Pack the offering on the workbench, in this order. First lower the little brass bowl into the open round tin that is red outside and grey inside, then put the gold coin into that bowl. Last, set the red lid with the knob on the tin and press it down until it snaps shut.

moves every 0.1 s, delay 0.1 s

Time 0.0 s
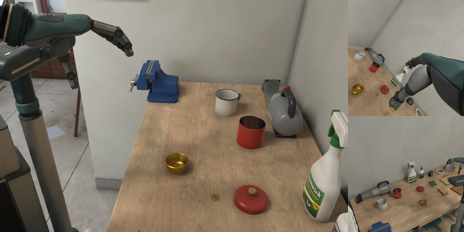C532 R469553380543588520584452527096t515488623i524605624m506606625e388602345

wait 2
Ri501500500
Ri502500500m501500500
Rm502500500
Rm502500500
hold
Ri501500500
hold
Rt500501500i501499500m500499500
R506503500500501501500t500511501i500485501m500488500
R515507500499502501500t500512501i500485501
R527512501498502501500t500515501i500487500m500488500
R538517502498503499500t500513500i500489500m500488500
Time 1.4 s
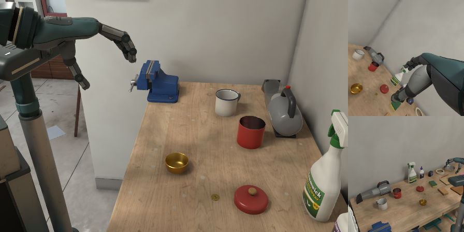C532 R473555380543588519585454526080t515498624i524592625m506596625e389602345

R546521502499504498500t500513500i500488500m500488500
R546522502499503498500t500512500i500488500m500488500
R546523504499502498500t500512500i500488500m500488500
R545524507499501498500t500510500i500488500m500488500
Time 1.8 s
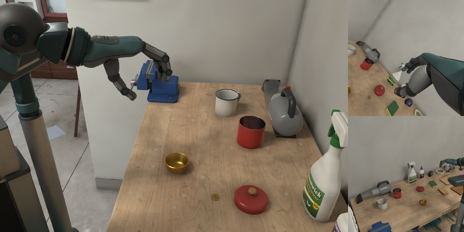C532 R490563381545588515585453524055t515512624i524579625m506583625e392601347

R543524512t500509500i500493500m500488500
R542525516499498499500t500509500i500495500m500495500
R540526520499497499500t500503500i500497500m500495500
R536526524500497499500t500504500m500497500
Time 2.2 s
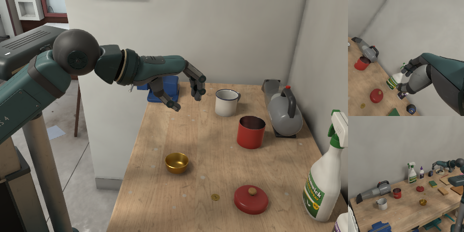C532 R512575387546588514584452525029t515525625i524568625m506570626e398600349

R533526528500496499500t500503499i500497499m500497499
R532527531500496499500t501510498i499494499m500494498
R530527533500496499500t500504499i500498499m500498499
R529526533500496500500t500507498i499497499m500496499
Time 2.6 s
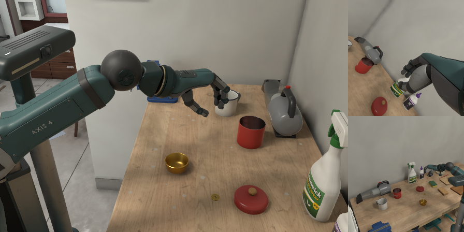C532 R527587400546587517582451530018t516531623i523563625m506565624e407600352

R529526534501496500500t499496501i500503501m500502501
R529526534501496499500
R524522529500497499500
R518516521500498499500
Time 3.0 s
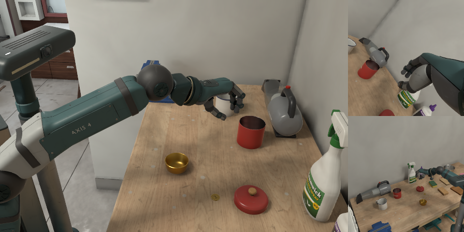C532 R539598414545587520580451535021t515529624i523565625m506566625e418602357

R510509513
hold
R500500501500500500500
hold
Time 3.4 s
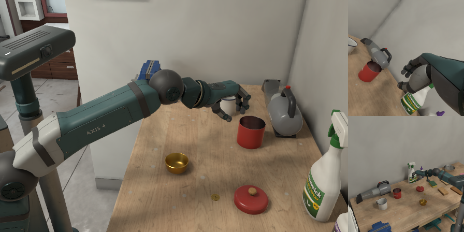C532 R543602419545587520579451536023t515528624i523566626m506566625e423603360

hold
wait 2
Re498495499
hold
R499501500e496490498
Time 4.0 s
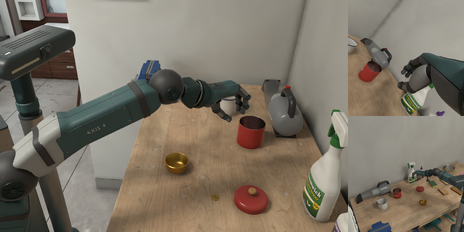C532 R543602419545587520579451537023t515528624i523566626m506566625e423602360

R500501500e495488498
Re496486498
Re496486498
Re496484498
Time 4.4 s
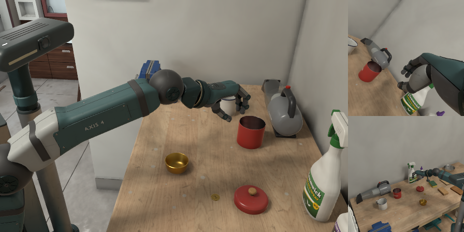C532 R543602419545587520579451537023t515528624i523566626m506566625e422597359

Re496483498
R500501500e495481498
Re496480498
Re496479499
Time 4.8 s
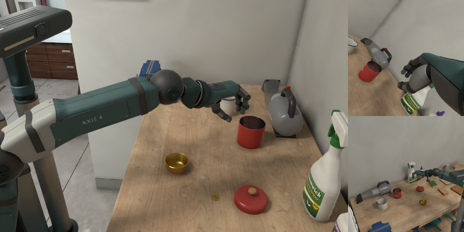C532 R543602419545587520579451537023t515528624i523566626m506566625e420590358

Re497479499
Re497478499
Re498481499
Re498485499
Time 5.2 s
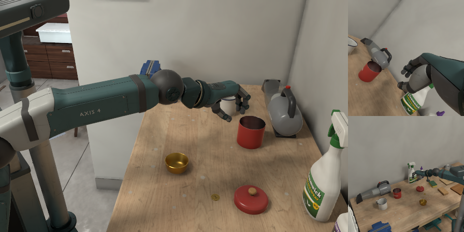C532 R543602419545587520579451537023t515528624i523566626m506566625e419582357

Re499491500
Re498481500
Re498477500
Re499472499
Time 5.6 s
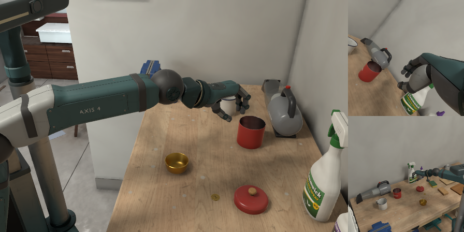C532 R543602419545587520579451537023t515528624i523566626m506566625e418578357

Re499481500
Re499486500
Re499485500
Re499484500
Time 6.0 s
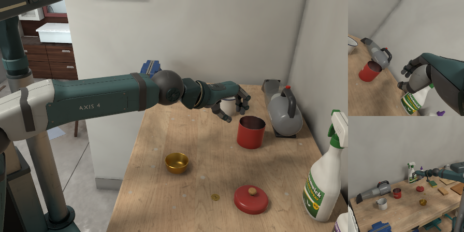C532 R543602419545587520579451537023t515528624i523566626m506566625e418575357

Re499484500
Re499484500
Re499484500
Re499484500
Re499484500
Re499484500
Re499484500
Re499484500
Re499484500
Re499484500
Re499484500
Re499484500
Re499484500
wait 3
R500500500
Re500496500
Re500493500
Re500489500
Re500485500
Re500485500
Re500485500
Re500485500
Re500485500
Re500485500
Re500485500
Re500485500
Re500485500
Re500485500
Re500485500
Re500485500
Re500485500
R500501500e500491500
Re500485500
Re500490500
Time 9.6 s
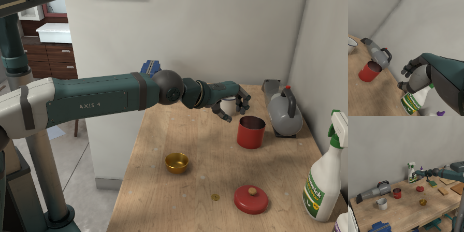C532 R543602419545587520579451537023t515528624i523566626m506566625e418574357

Re500495500
Re500494500
R500500500
hold
R502503505500499500500
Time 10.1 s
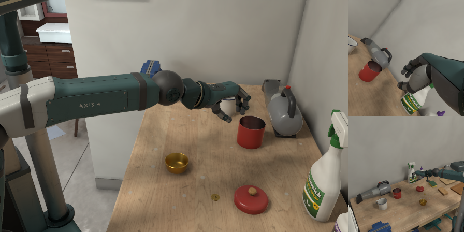C532 R543603419545587520579451537023t515528624i523566626m506566625e418573357

R506507513500498501500
R511512523499497502500
R515517533499496502500
R518520538498496503500
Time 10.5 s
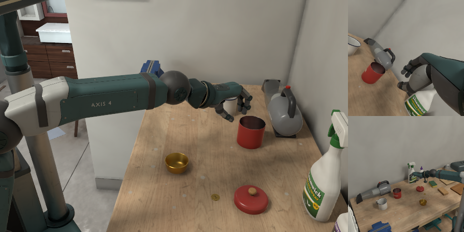C532 R547607426542588521579453540023t515528624i523566626m506566625e423574360

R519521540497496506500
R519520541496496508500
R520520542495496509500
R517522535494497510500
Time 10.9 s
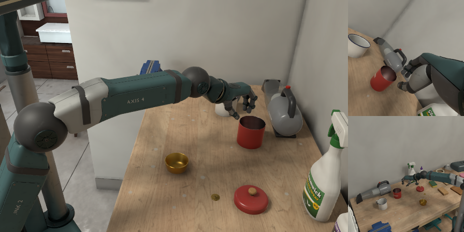C532 R555616444531593518580464547023t515528624i523566626m506566625e439581371

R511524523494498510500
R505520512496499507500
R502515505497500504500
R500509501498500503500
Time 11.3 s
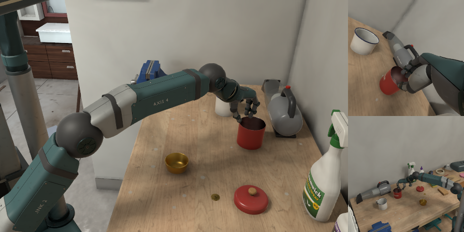C532 R559626452518598512583478552023t515528624i523566626m506566625e453593381

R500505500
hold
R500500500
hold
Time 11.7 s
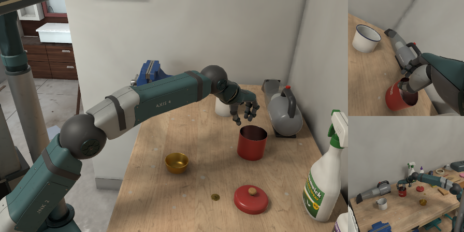C532 R559628452516598510583481552023t515528624i523566626m506566625e454595382

hold
R498496490500501500500
R496494480500502500500
R495496474500503500500
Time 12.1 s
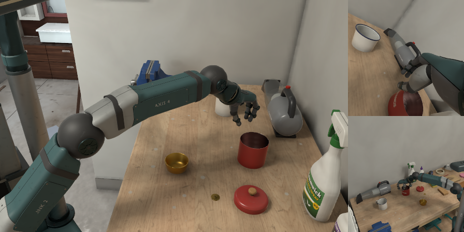C532 R559627449517598510584481551023t515528624i523566626m506566625e453594381

R496501474500503500500
R497503480500503500500
R498503487
R499503493
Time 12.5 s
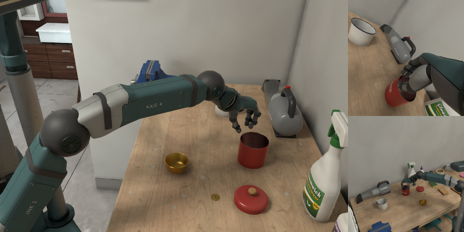C532 R557627440517598510586480547023t515528624i523566626m506566625e448588375

R500501495
hold
R500500499
hold
hold
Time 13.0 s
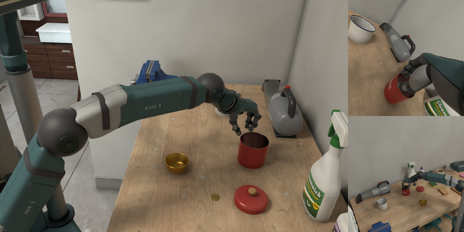C532 R557628438517598509586481547023t515528624i523566626m506566625e447587374

R498497489500502500500
R496495479500503500500
R495498479500503500500
R497503485
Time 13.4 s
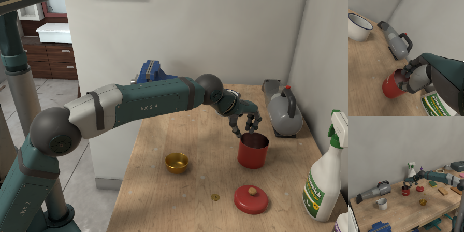C532 R556627433518598509587480545023t515528624i523566626m506566625e445585372

R499503490
R499501494500501500500
R500501497
hold
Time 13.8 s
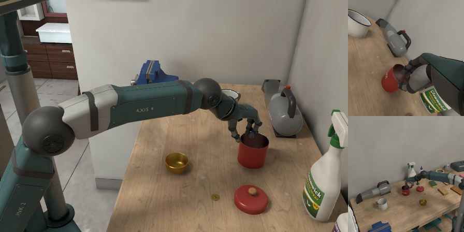C532 R555628429518598509588480543023t515528624i523566626m506566625e443583370

hold
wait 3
Re501497500
hold
Re501494500
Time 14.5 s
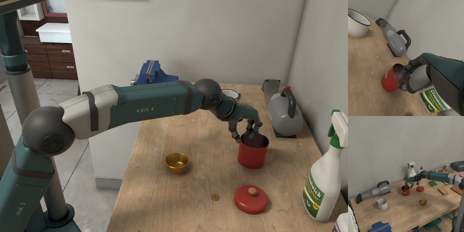C532 R555628429518598509588480543023t515528624i523566626m506566625e443583370

R500501500e501492500
Re501490500
Re501491500
Re501490500
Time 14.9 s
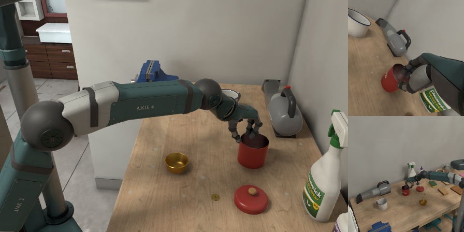C532 R555628429518598509588480543023t515528624i523566626m506566625e443579370

Re501488501
Re501487501
Re502486501
Re502485501
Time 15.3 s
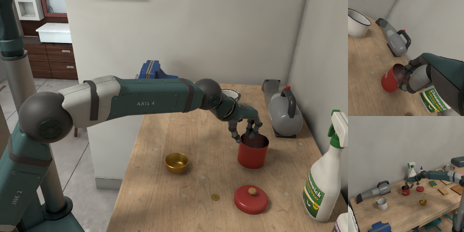C532 R555628429518598509588480543023t515528624i523566626m506566625e443574370

Re502485501
Re503484501
Re503483502
Re503482502
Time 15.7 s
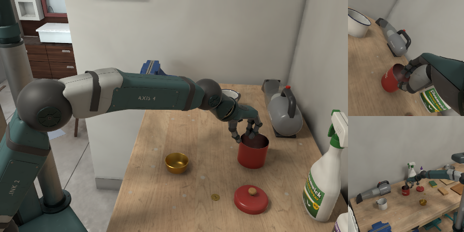C532 R555628429517598509588481543023t515528624i523566626m506566625e444568370

Re504482502
Re504482502
Re505483502
R500501500e505484503
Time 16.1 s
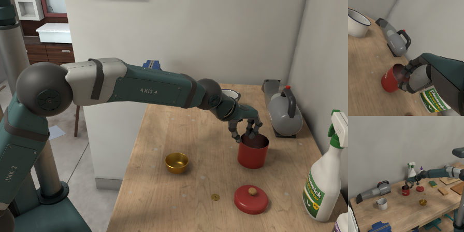C532 R555628429518598509588480543023t515528624i523566626m506566625e445560371

Re505484503
Re505484503
Re505484503
Re506484503
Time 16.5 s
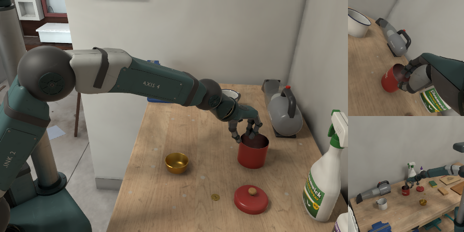C532 R555628429518598509588480543023t515528624i523566626m506566625e447552372

Re506484503
Re506484503
Re507485503
Re506485503
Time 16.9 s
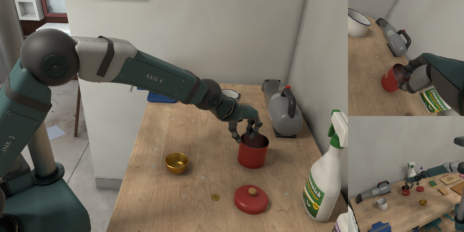C532 R555628429518598509588480543023t515528624i523566626m506566625e450545373

Re507486503
Re507486503
Re507486503
Re507486504
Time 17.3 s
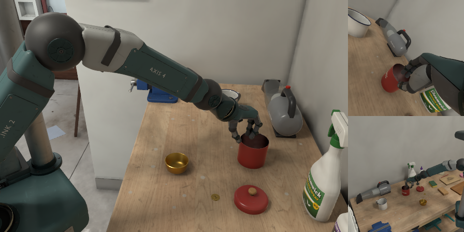C532 R555628429518598509588480543023t515528624i523566626m506566625e453539375

Re507486504
Re507487504
Re507488504
Re507488504
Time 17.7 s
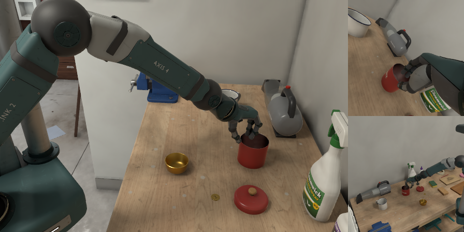C532 R555628429518598509588481543023t515528624i523566626m506566625e456533376

Re507488504
R499499500e507488504
Re507489504
Re507490504
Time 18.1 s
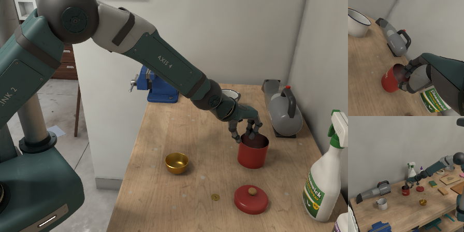C532 R555628429518598509588481543023t515528624i523566626m506566625e460528378

Re507492503
Re505493503
Re505494502
Re504494502
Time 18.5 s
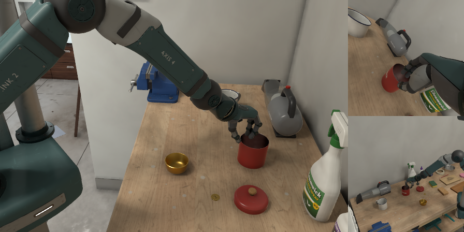C532 R555628429517598509588481543023t515528624i523566626m506566625e462524379

Re504495502
R500499500
Re502497501
hold
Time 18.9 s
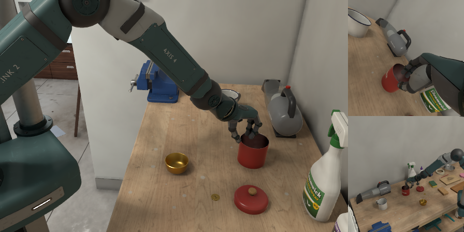C532 R555628429518598509588480543023t515528624i523566626m506566625e464522380

Re502497501
hold
hold
hold
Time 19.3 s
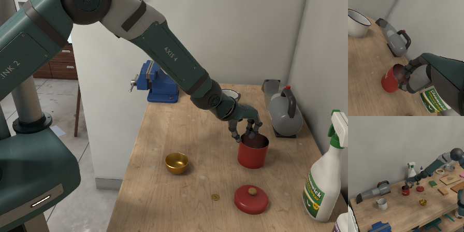C532 R555628429518598509588480543023t515528624i523566626m506566625e465521381

hold
R490491497501500497500
R479483495503499494500
R465481492505499491500
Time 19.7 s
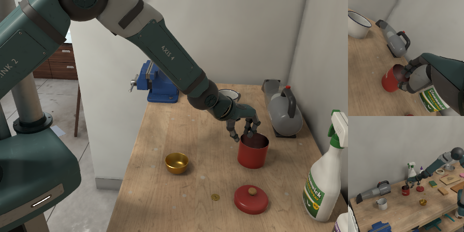C532 R552626428520597510587477543023t515528624i523566626m506566625e463519380

R454485490505498490500
R449492489505497491500
R447498489504497492500
R447501489503497495500
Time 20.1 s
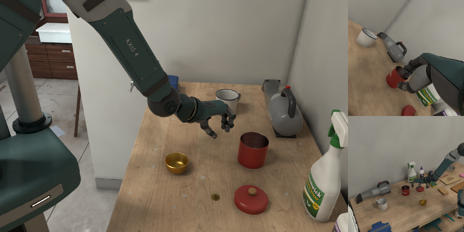C532 R533620424534592518581462544023t515528624i523566626m506566625e453509377

R447501489502497497500
R448503490501496499500
R451506491500496500500
R460514493500496501500
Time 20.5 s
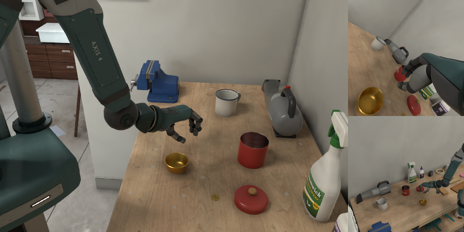C532 R513621420537590522578457546023t515528624i523566626m506566625e446503375

R471523496500497500500
R481529498
R488531500501499500500
R492525500501499499500
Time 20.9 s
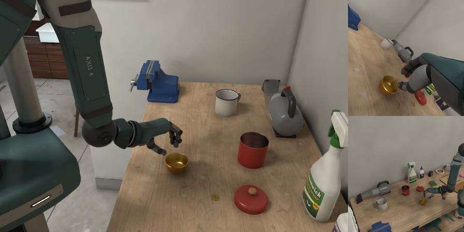C532 R499631417536590524575456549023t515528624i523566626m506566625e449507380

R495517500
R497509500
R498504500
R499502500
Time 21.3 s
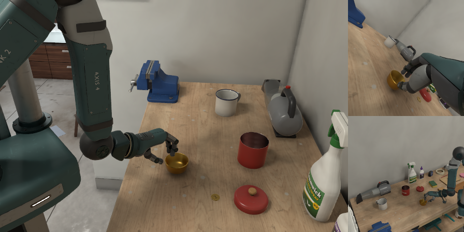C532 R497638417537589525574455550023t515528624i523566626m506566625e456515385

hold
hold
hold
R501505501
R502511501
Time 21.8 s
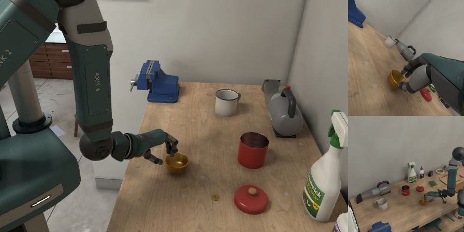C532 R497638418537589525574455550023t515528624i523566626m506566625e456515386

R503514502
R503515502
R502514502
R502511501
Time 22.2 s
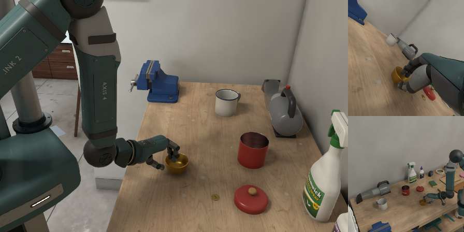C532 R498644418537590525574455550023t515528624i523566626m506566625e460521388

R501506501
R500502500
hold
Rt500505500i500495500m500496500
R500500500
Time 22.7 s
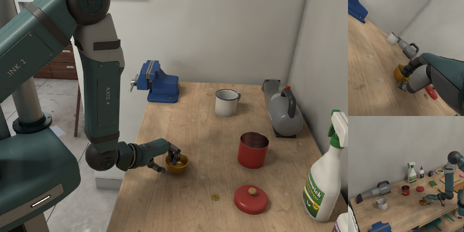C532 R499647419537589525574455550023t515528624i523566626m506566625e462524390

Rt500505500i500494500m500495500
Rt500504500i500494500m500495500
Rt500504500i500494500m500496500
Rt500504500i500494500m500495500
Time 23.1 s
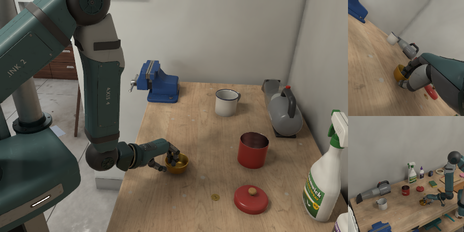C532 R499647419537589525574455550012t515533624i523559626m506561625e462524390

Rt500504500i500494500m500495500
Rt500504500i500495499m500495500
Rt500499500i500498499m500495500
Rt500501499i500497499m500500499
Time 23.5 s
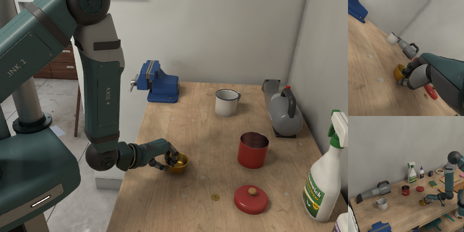C532 R499647419537589525574455550003t515537624i524554626m506556625e462524390

Rt501509497i499495499m500497498
Rt502517495i498492498m500495497
Rt502520493i497491496m500492496
Rt502518493
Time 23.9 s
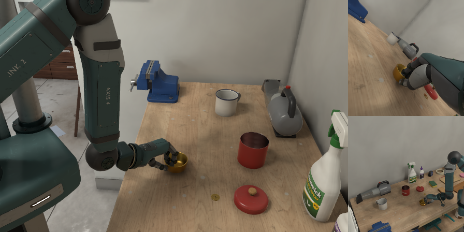C532 R499647419537589525574455550001t515537624i524552626m506555625e462524390

Ri498490496m499491496
hold
Rt503517494
R500498500
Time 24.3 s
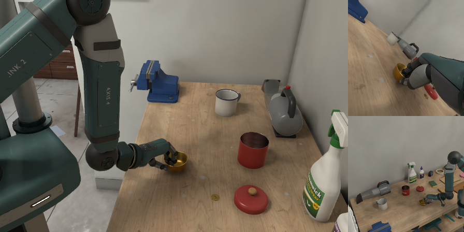C532 R499647419537590525574455550000t514539624i524551626m507554625e462524390

R501488500
R503475500
R507461501
R511452502500501500500
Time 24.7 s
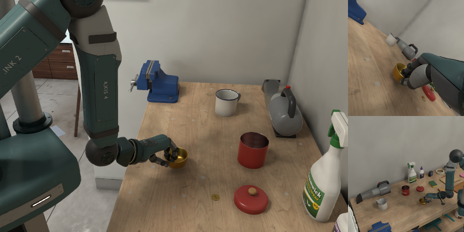C532 R500642419537590525575455550000t514538624i525550625m507554625e459519387

R514449503t504518493m499491495
R519451504499502502500
R531460507496503507500
R541471509493503511500
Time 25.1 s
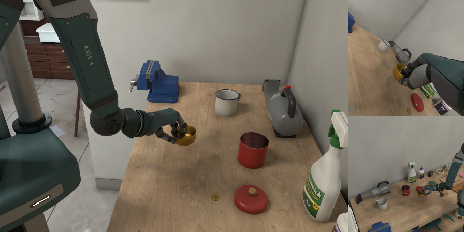C532 R506621420536590523576457548000t515538624i525551626m507554625e443502376

R546482510491503514500
R546491510491503515500
R546497509491503516500
R547499509491503516500
